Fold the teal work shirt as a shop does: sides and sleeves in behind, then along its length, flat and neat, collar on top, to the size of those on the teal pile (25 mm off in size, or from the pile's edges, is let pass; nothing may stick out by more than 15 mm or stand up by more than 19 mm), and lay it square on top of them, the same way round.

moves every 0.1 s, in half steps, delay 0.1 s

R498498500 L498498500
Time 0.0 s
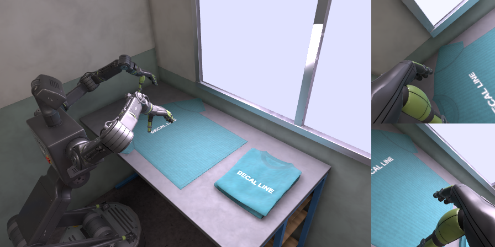C538 R454706521500600499573501568096t515488623i521606624m504606625r487607622l472604602e433646428 L431701607500600500427501432096t515512623i521394624m504394625r487393622l472396602e347687609

B501496500
B505485500
B510472500
R507502493 B514460500
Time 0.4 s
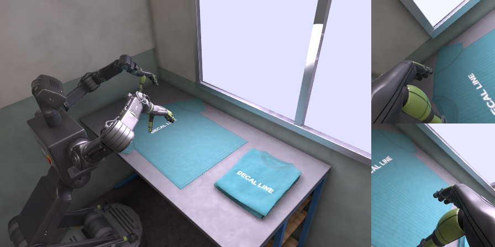C538 R456705520500600499573501568096t515488623i521606624m504606625r487607622l472604602e435646427 L434701606501600500427501432096t515512623i521394624m504394625r487393622l472396602e349687607

B516451500
L504498496 B517448501
B517450501
B515456500
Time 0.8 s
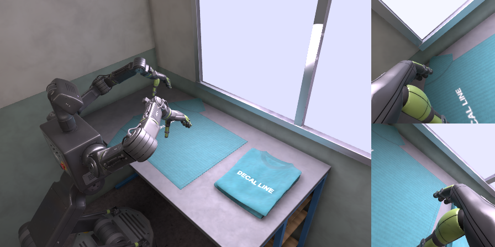C538 R478706508499600499573501568096t515488623i521606624m504606625r487607622l472604602e454646417 L455701594500600500427500432096t515512623i521394624m504394625r487393622l472396602e368687597

B511466500
B507479500
hold
hold
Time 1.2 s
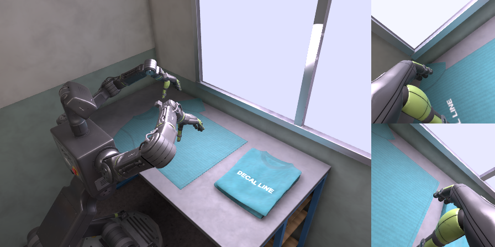C538 R490706501499600499573501568096t515488623i521606624m504606625r487607622l472604602e468645409 L467701587500600501427500432096t515512623i521394624m504394625r487393622l472396602e381687590

hold
hold
hold
hold
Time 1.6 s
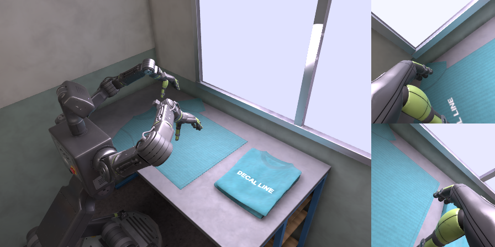C538 R488706502500600499573501568096t515488623i521606624m504606625r487607622l472604602e468646409 L466701588501600500427500432096t515512623i521394624m504394625r487393622l472396602e382687590

hold
hold
hold
R498496500
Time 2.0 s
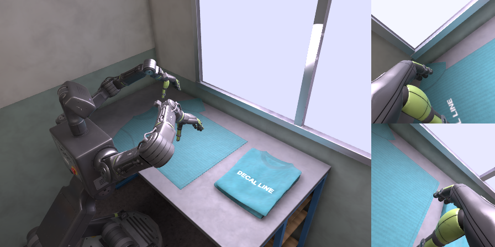C538 R489706502499600499573501568096t515488623i521606624m504606625r487607622l472604602e468646409 L466701588500600500427500432096t515512623i521394624m504394625r487393622l472396602e382687590

R508494495502502500500
R519490486504504498500
R530484477504508498500
R539478468506510495500 L498498498
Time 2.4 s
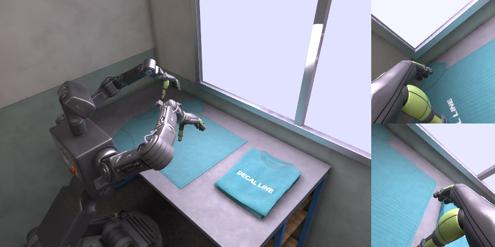C538 R492705500500600501575499566096t515488623i521606624m504606625r487607622l472604602e468647407 L466701588500600500427500432096t515512623i521394624m504394625r487393622l472396602e382687590

R550474459508512495500
R559474450510516497500
R564480441510516497500e497546452
R568486433510516499500
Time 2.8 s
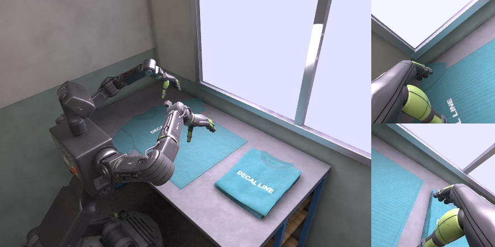C538 R504700490503600507581493558096t515488623i521606624m504606625r487607622l472604602e468655398 L466701588500600500427500432096t515512623i521394624m504394625r487393622l472396602e382687590

R567494429510518501500
R565508429508516503500
R562522433507514505500e509582469
R558536440507512507500e512588479
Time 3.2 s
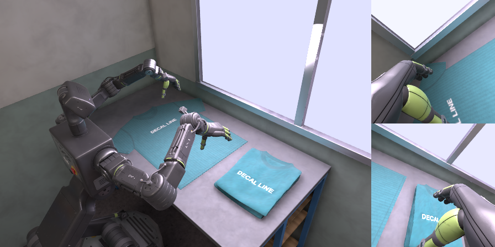C538 R520701475502599515588491547096t515488623i521606624m504606625r487607622l472604602e469670388 L466701588500600500427500432096t515512623i521394624m504394625r487393622l472396602e382687590

R552550455507506511500e519598492
R542562476505500514500e529602509
R534570499503496514500e533602525
R534572521503496514500
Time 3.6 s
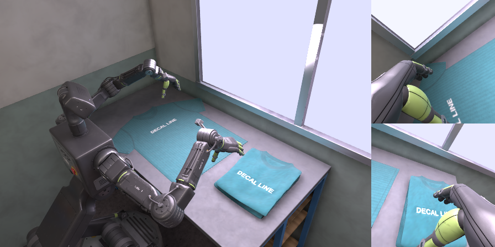C538 R530711467495598519590496544096t515488623i521606624m504606625r487607622l472604602e473692386 L466701588500600500427500432096t515512623i521394624m504394625r487393622l472396602e382687590

R539568544505498514500e540576556
R541562564507498511500e541562566
R536554579505496508500e540550574
R527546592502492504500e538534581
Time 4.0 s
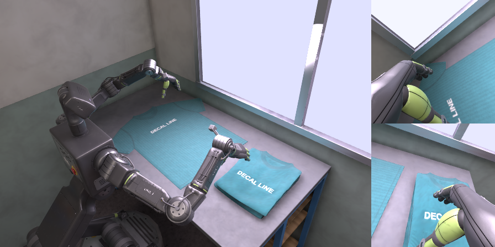C538 R539728478483596524588504547096t515488623i521606624m504606625r487607622l472604602e482710398 L467701588500600500427500432096t515512623i521394624m504394625r487393622l472396602e382687590

R518536601498490500500e537522587
R513524603494490499500e533508589
R506512602491488495500e529496589
R502502598491488491500e525486586
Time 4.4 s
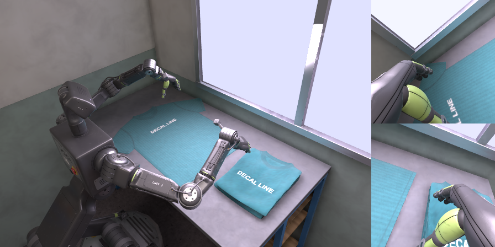C538 R544736500480596519584507554096t515488623i521606624m504606625r487607622l472604602e490715417 L467701588500600500427500432096t515512623i521394624m504394625r487393622l472396602e382687590

R499494591491488487500e520480580
R498484583488490485500e513474573
R497478573488490485500e511468571
R498476562490492485500e506470560
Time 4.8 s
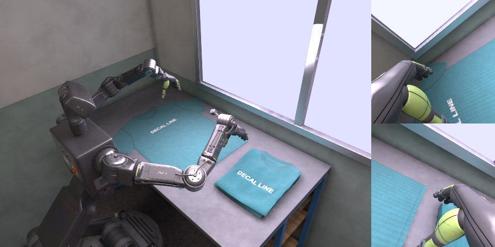C538 R544735519487599509579505561096t515488623i521606624m504606625r487607622l472604602e495710435 L466701588500600500427500432096t515512623i521394624m504394625r487393622l472396602e382687590

R497476551490494485500e503472550
R496476541491494487500e500476544
R497478530493496489500e499478532
R498484520497498492500
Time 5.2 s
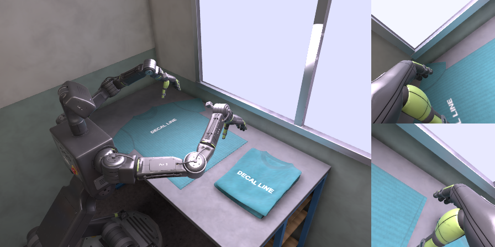C538 R545731529496600502577502564096t515488623i521606624m504606625r487607622l472604602e495704447 L466701588500600500427500432096t515512623i521394624m504394625r487393622l472396602e382687590

R497488510499498494500
hold
R498496500500500500500
R498498500
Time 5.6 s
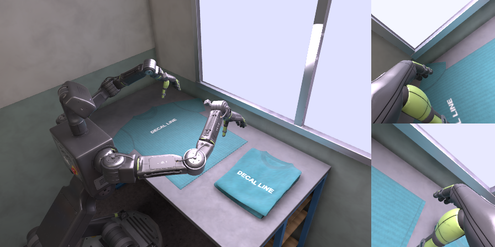C538 R545729532500600500576500565096t515488623i521606624m504606625r487607622l472604602e495702449 L466701588500600500427500432096t515512623i521394624m504394625r487393622l472396602e382687590

hold
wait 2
R496496498
R496494498
hold
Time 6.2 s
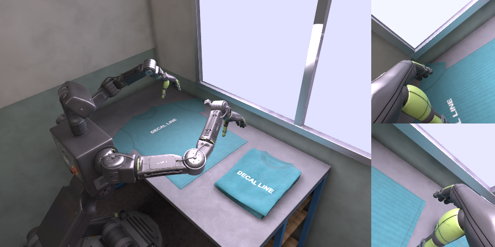C538 R545729532500600500576500565096t515488623i521606624m504606625r487607622l472604602e495702449 L466701588500600500427500432096t515512623i521394624m504394625r487393622l472396602e382687590

hold
hold
R496500500m500499500r500499500 L495504509m500501500r500501500
R496504500t500501500m500499500r500498500l500499501 L492512517t500499500m500501500r500502500l500501501
R496508500t500506502i500497501m500498500 L487520527t500494502i500503501m500502500
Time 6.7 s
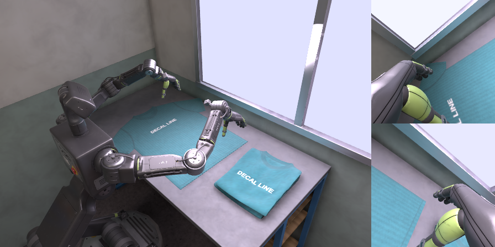C538 R545729532500600500576500565096t515488623i521606624m504606625r487606622l472604602e495702449 L466702589500600500427500431096t515512623i521394624m504394625r488394622l472396602e382688590

R498510500t500503501i500496501m500496500r500497500l500497501 L483526534t500497501i500504501m500504500r500503500l500503501
R498514498t500510502m500498500l500498501 L482534544500502500500t500490502m500502500l500502501
R496516498t500502500i500497500m500496500r500496500 L479540550t500498500i500503500m500504500r500504500
R496518500t500505501i500497501m500499500l500499501 L477542555t500495501i500503501m500501500l500501501
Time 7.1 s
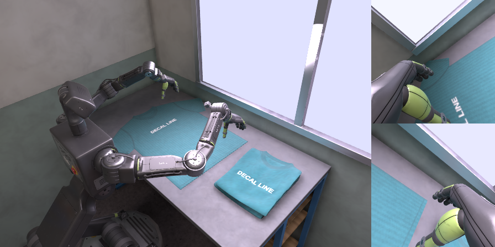C538 R545732531500600500576500565092t515496625i521601625m504603625r488603622l472601604e495703449 L463709598500600500427500432091t515504625i521399625m504397625r488397622l472399604e377692593

R498518500t500499499i500497500m500496500r500496500l500500501 L477542555500502498500t500501499i500503500m500504500r500504500l500500501
R498518500t500505501i500496501m500498500l500497502 L477542555t500493501i500505501m500502500l500503502
R496516500t500514501i500492501m500496500r500496500l500495502 L479542554t500499499i500503499m500505500r500504500
R496516500t500501500i500500499m500499500 L479542554t500495500i500502500m500502500l500503502
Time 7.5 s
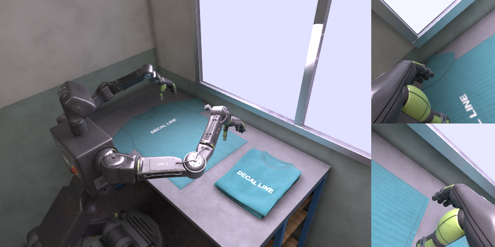C538 R545736532500600500576500565084t515499625i521597626m504599625r488598622l472599605e495705448 L459719610500600500426500433083t515501625i521404626m504401625r488402622l472401605e370698596

R498518498t500510500i500496500m500496500r500496500l500497501 L479542554t500484501i500507501m500506500r500504500l500504502e473518507
R498518498t500495498i500500499m500495500 L477542555t500497500i500502500m500502500e473514507
R498518500t500503500i500497500m500497500r500496500l501497502 L479542552500502500500t500489500i500507500m500505500r500504500l500503501
R498518498t501516499i500490500m500493500 L479544552t500506499i500500499
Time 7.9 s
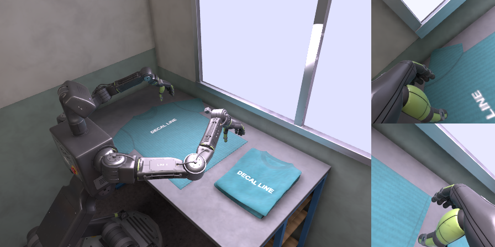C538 R545740532500600500576500565073t515506625i521593626m504595625r488594622l472595606e495707447 L455728620500600500426500433069t515491626i521409626m504406625r488405622l472405607e364702598

R498516498t500501500i500497500m500495500r500496500l500496502 L479540554t500498499i500501500m500503500r500504500l500503501
R498518498t500502499i500498500m500497500 L477542555t500486498i500507500m500507500
R498518500t499493499i500500499m500497500r500496500l500496501 L479540552502502498500t500499500i500501500m500502500r500504500l500504501
R498518500m500497500 L479540552t500489499i500509500m500506500r500503500
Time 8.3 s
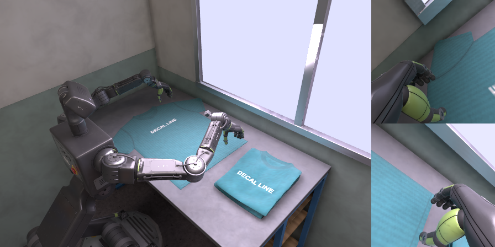C538 R545745532500600500576500565064t515510625i521588626m504589625r488590622l472591609e495709447 L450739634500600500425500434056t515484624i521414626m504412625r488410621l472409608e360707598

R498518498t500499500i500498500m500496500r500496500l500497500 L479540552t500508500i500501499m500502500r500504500l500503501
R498514498t500505500m500499500l500499500 L483536546m500502500
R500510500t500501500l500499500 L486528538t500508500m500501500r500502500l500502500
R500508500t500505500i500496500m500499500 L489520527i500499500
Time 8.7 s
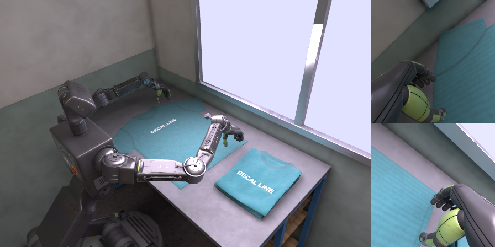C538 R545749532500600500576500565061t515510624i521586626m504586625r488586622l472588609e494711447 L447748645500600500424500435059t515489624i521416625m504415625r488414621l472412609e359710598

R498506498t500499500i500499500m500498500 L490514517
L495506509
hold
hold
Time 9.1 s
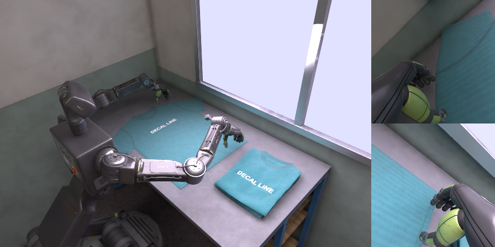C538 R545751532500600500576500565059t515510624i521584626m504585625r488585622l472587609e494712447 L445751649500600500424500435060t515491624i521415625m504415625r488415621l472414609e359711598

Rt500499500
hold
hold
L498496496
L498494496
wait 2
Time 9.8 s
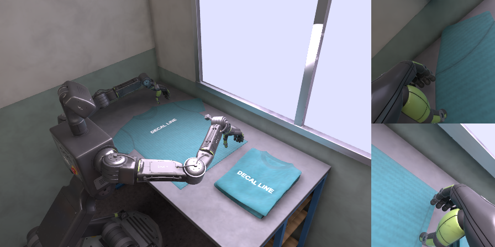C538 R545751532500600500576500565060t515510624i521584626m504584625r488585622l472587609e494712447 L445751648500600500424500435060t515491624i521415625m504415625r488415621l472414609e359711598

hold
R498500498 L498500498
R498504498 L500504498
R498508498 L500508498
R498512500 L500512496
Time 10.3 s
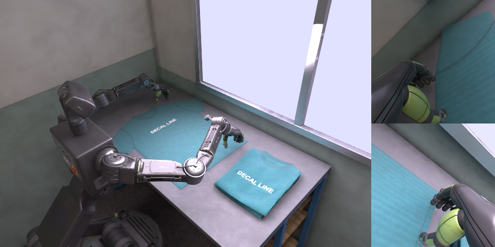C538 R544751532500600500576500565060t515510624i521584626m504584625r488585622l472587609e494712447 L445751648500600500424500435060t515491624i521415625m504415625r488415621l472414609e359711598

R498514500 L500514496
R498516500 L500518498
R498518500 L500520498
R498520500 L500518496
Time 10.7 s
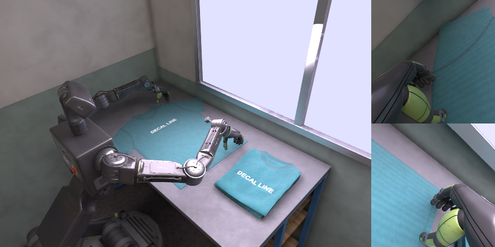C538 R544755532500600500576500565060t515510624i521584626m504584625r488585622l472587609e494714447 L446755648500600500424500435060t515491624i521415625m504415625r488415621l472413609e359713598

R498516498e500500502 L500514496
R498512498 L500512498
R498506498 L500508498
R498506500 L500506498
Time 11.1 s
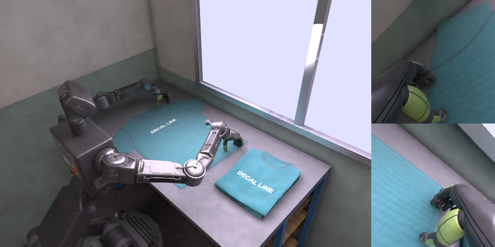C538 R544759532500600500576500565060t515510624i521584626m504584625r488585622l472587609e494715446 L446759648500600500424500435060t515491624i521415625m504415625r488415621l472413609e359715597

hold
hold
hold
R498502498 L498502498
R498504498 L498506498
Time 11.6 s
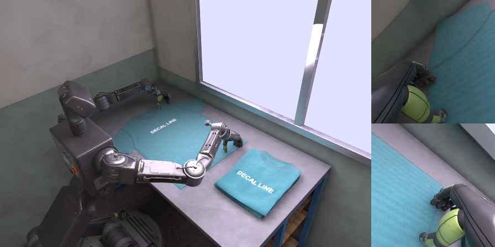C538 R544760532500600500576500565060t515509624i521584626m504584625r488585622l472587609e494715447 L446760647500600500424500435060t515491624i521415625m504415625r488415621l472414609e360715597

hold
R500502498
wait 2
R498502498 L500500498
L500504498
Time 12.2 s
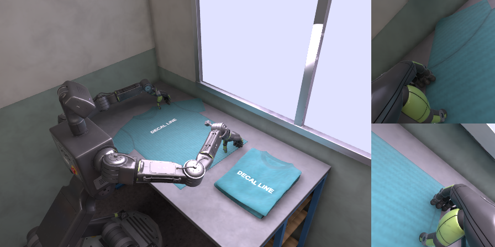C538 R544761532500600500576500565060t515509624i521584626m504584625r488585622l472587609e494715447 L446761647500600500424500435060t515491624i521415625m504415625r488415621l472413609e360716597

hold
hold
Ri500500499
Rr500496500l500497500 Lt500499500i500501500r500505500l500504500
Rt501509500i500496500m500498500r500494500l500494500 Lt500491500i500505500m500502500r500507500l500506500
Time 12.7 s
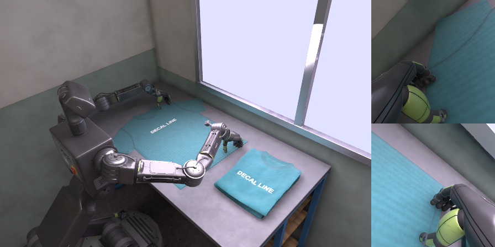C538 R544761532500600500576500565060t515509624i521584625m504584625r488585622l472587609e494715447 L446761647500600500424500435060t515491624i521416625m504416625r488415621l472414609e360716597

Rt501518498i500491500m500495499 Lt501483499i500509500m500505500
Rt501522497i500489500m500493499r500496500l500497500 Lt501478497i500511499m500507499
Rt501517497i500491499m500493499r500495500l500496500 Li500510499m500507499r500504500l500504500
Rt500506499i500494499m500494500r500493500l500493500 Lt500493499m500506500r500507500l500507500
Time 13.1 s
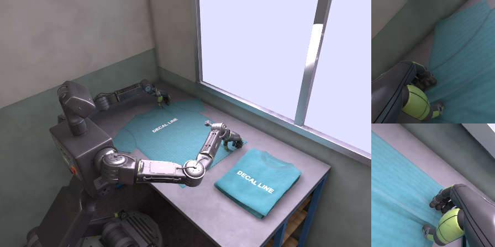C538 R544761532500600500576500565035t516527623i521575625m504578624r488579622l472581609e494715447 L446761647500600500424500435035t516473623i521425625m504422625r488422622l472420609e360716597

Rt500500501m500496501r500493500l500493500 Lt500500501m500504500r500507500l501507500
Rt499495502i500500501m500499501r500497500l500498500 Lt499504501i500500501m500501500r500503500l500502500
Rt499490502i500504501m500502501r500503500l500504500 Lt499510502i500496501m500498501r500496500l500496500
Rt499487502i500506501m500504501r500507500l500507500 Lt499513502i500493501m500496501r500493500l500493500
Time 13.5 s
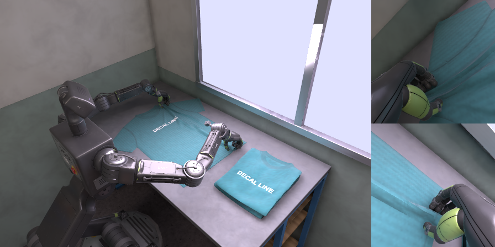C538 R544761532500600500576500565030t516528623i521572625m504574625r488572622l472574609e494715447 L446761647500600500424501435030t516472623i521429625m504426624r488428622l472426609e360716597

Rt499488501i500506501m500504501 Lt500512501i500493500m500496501
Rt500489500i500505500m500504500 Lt500509500i500494500
Rt500492500 Lt500507500m499498500
Rt500494500 Lt500505500m499498500
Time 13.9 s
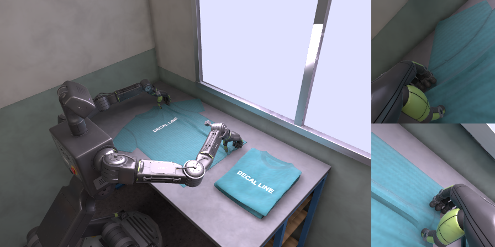C538 R544761532500600500576500565046t515517624i521578626m504578625r488578622l472581609e494715447 L446761647500600500424500435046t515484624i521422625m504423625r488422622l472420609e360716597

Rt500500501r500496500l500496500 Lt500501500m500499500r500503500l500503500
Rt500511499i500495500m500498500r500495500l500495500 Lt501490499i500503500m500502500r500505500l500505500
Rt501523496i500489499m500495499 Lt501480497i500509499m500505499
Rt502532492i500484498m500492499 Lt502471494i500514498m500508499
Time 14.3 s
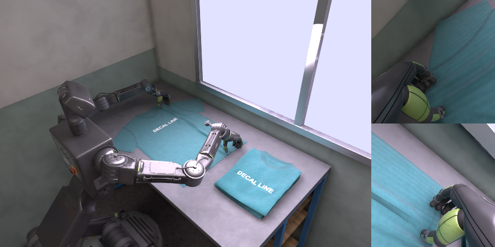C538 R544761532500600500576500565044t515519624i521577625m504578625r488575622l472577609e494715447 L446761647500600500424500435044t515482624i521422625m504422625r488425622l472423609e360716597

Rt502524493i500486497m500491498r500496500l500496500 Lt502476494i500514498m500508499r500503500l500503500
Rt501509498i500492499m500493500r500494500l500494500 Lt501489497i500508499m500507499r500505500l500505500
Rt500496503i500498500r500492500l500492500 Lt500501501i500503500m500505500r500508500l500507500
Rt499492504i500500501l500494500 Lt499507504i500500501r500507500l500507500
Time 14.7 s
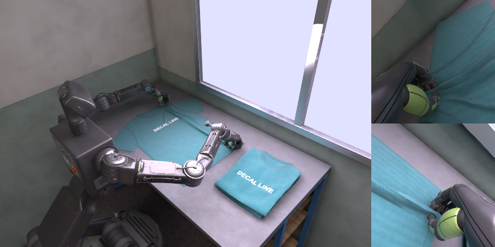C538 R544761532500600500576500565008t517543619i521563623m504568623r488569622l472571609e494715447 L446762647500600500424500435008t517457619i521436623m504432624r488430622l472428609e360716597

Rt499492503i500501501m500500501l500497500 Lt499507503i500499501m500500501r500504500l500504500
Rt499490503i500504501m500502501r500502500l500502500 Lt499511503i500496501m500497501r500498500l500498500
Rt499486502i500508501m500504501r500506500l500507500 Lt499514503i500493501m500495501r500493500l500493500
Rt499487502i500508501m500505501r500507500l500507500 Lt499514502i500493501m500495501r500493500l500493500
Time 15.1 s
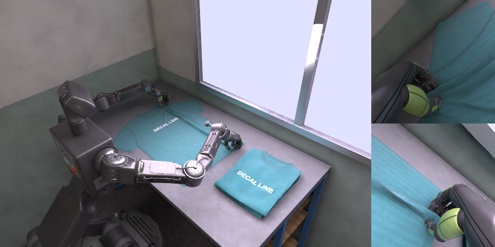C538 R544761532500600500576500565019t516533623i521565624m504568624r488567622l472569609e494715447 L446761647500600500424500435018t516466622i521434624m504432624r488433622l472431609e360716597

Rt499488502i500507501m500505501 Lt499513502i500494501m500496501
Rt499491501i500505501m499504501 Lt499511501
Rt500493501 Lt500509501i500497500m500499500
Lt500507501
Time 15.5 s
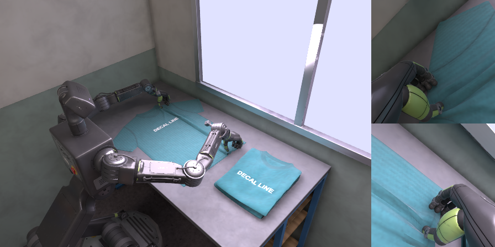C538 R544761532500600500576500565036t515522624i521573626m504573625r488572622l472574609e494715447 L446761647500600500424500435034t515477624i521428625m504428625r488428622l472426609e360716597

Rt500505500i500498500m500499500r500495500l500495500 Lt500497500i500502500m500501500r500506500l500506500
Rt501514498i500493499m500497500 Lt501488498i500506499m500503499
Rt502522495i500490498m500495499 Lt501479495i500511498m500505499
Rt502520495i500490498m500494499r500497500l501497500 Lt502478494i500511498m500506499
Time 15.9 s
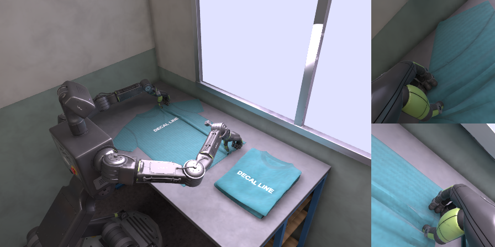C538 R544760532500600500576500565033t515524624i521571626m504572625r488569622l472571609e494715447 L446761647500600500424500435031t515476624i521429625m504429625r488432622l472430609e360716597

Ri500492498m500495499r500497500l501497500 Lt502482494i500510498m500506499r500502500l501502500
Rt500502500i500496500r500496500l500496500 Lt501492498r500503500l500503500
Rt499496502i500499500r500496500l500496500 Lt499501502i500502500m500502500r500504500l500504500
Rt499494503i500501501m500500501 Lt499506503i500500501r500504500l500504500
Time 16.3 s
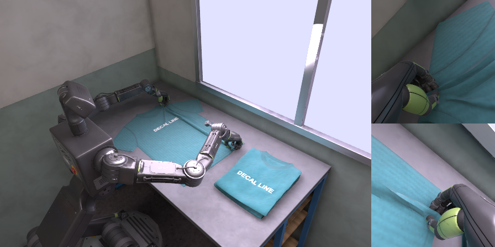C538 R544761532500600500576500565007t517542620i521561624m504565624r488564622l472566609e494715447 L446761647500600500424500435002t517455619i521440623m504436624r488436622l472434609e360716597

Rt499495502 Lt499506503i500499501m500500501
Rt499493502i500502501r500501500l500502500 Lt499509503i500497501m500499501r500499500l500499500
Rt499491502i500504501m500501501r500504500l500504500 Lt499513503i500495501m500497501r500496500l500495500
Rt499491502i500504501r500504500l500504500 Lt499513503i500495501r500495500l500495500
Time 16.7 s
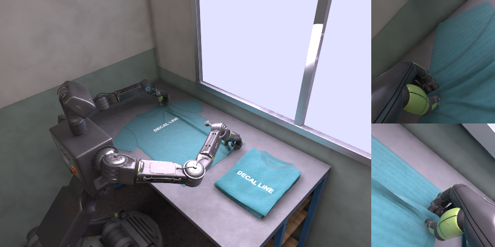C538 R544761532500600500576500565014t516535623i521562625m504565625r488563622l472565609e494715447 L446761647500600500424500435009t516461622i521438624m504436625r488437622l472436609e360716597

Rt499492501i500504501 Lt499512503i500496501
Rt499493501 Lt499510502i500497501
Ri500503501 Lt499509501i500499500
Rt500495501i501503500m500501501 Lt500508501
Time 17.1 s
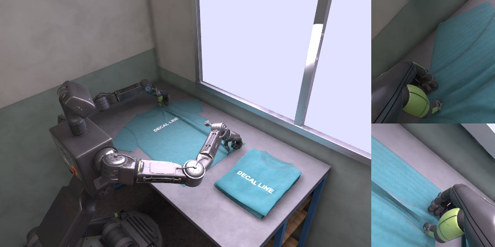C538 R544761532500600500576500565023t515528624i521565625m504566625r488566622l472568609e494715447 L446761647500600500424500435022t515471624i521433626m504434625r488433622l472431609e360716597

Lt500507501
hold
Rm500501500 Lt500499500i500501500r500505500l500505500
Lt501493499i500503500m500501500
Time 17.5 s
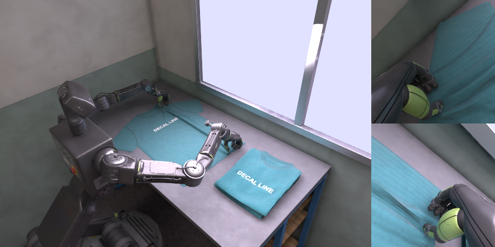C538 R544760532500600500576500565025t515527625i522568625m504566625r488566622l472568609e494715447 L446761647500600500424500435025t515474624i521434625m504434625r488433622l472432609e360716597

Lt501489498i500505499m500502500
Ri499500500m500501500 Lt501490498i500505499r500502500
Lt500496499i500503499m500502499r500502500l500502500
Lt500501501i500501500m500502500r500502500
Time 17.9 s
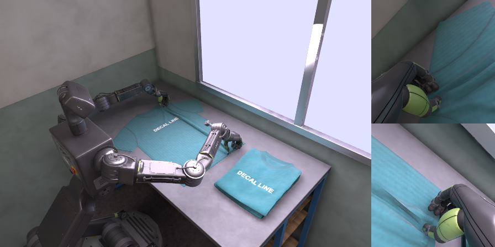C538 R544760532500600500576500565026t515527625i521568625m504566625r488566622l472568609e494715447 L446761647500600500424500435012t516464622i521438624m504436625r488439622l472436609e360716597

Ri500499500 Lt500503501i500499500m500501500r500502500l500502500
Rt500501500r500495500l500496500
Rt501511497i500495499m500498499 Lt500504501r500499500l500499500
Rt502519495i500491498m500495499l500496500 Lt499506502i500498501m500499501r500496500l500496500
Rt502521493i500490497m500494498 Lt499506502i500498501r500495500l500495500
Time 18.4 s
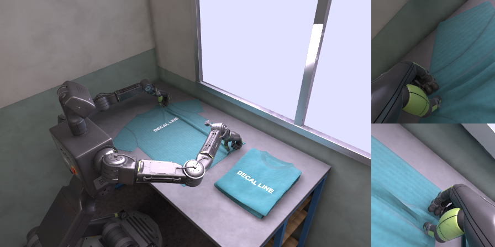C538 R544761532500600500576500565018t516533623i521564625m504565624r488562622l472565609e494715447 L446761647500600500424500435012t516465623i521438624m504437625r488440622l472438609e360716597

Rt501512496m500496499r500499500l500498500 Lt499507502i500498501r500496500
Rt500504499i500497499m500498500r500498500l500498500 Lt500504501i500501500m500501500r500499500l500499500
Rl500498500 Li500501500
Rm500498500r500498500l500498500 Lt500501501i500502500m500503500r500503500l500503500
Rt500509496i499493498m500496499 Lt500497499i500502499m500502499r500506500l501506500
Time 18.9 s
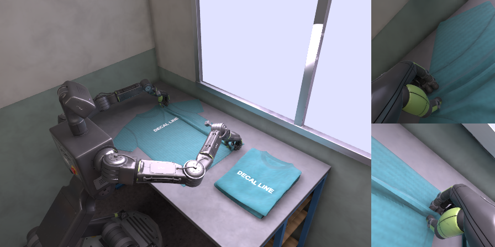C538 R544761532500600500576500565003t517543621i521560624m504561624r488560622l472562609e494715447 L446761647500600500424500435015t515467624i521437625m504437626r488436622l472434609e360716597

Rt500508497 Lt501488496i500507498m500504498
Rr500499500l500499500 L498504500t502482494i500510497m500505498r500504500l500504500
Rr500499500 Lt502484495
Rt501514494i500490497m501496499r500498500l500499500 Lt502481491i499510496m500506498
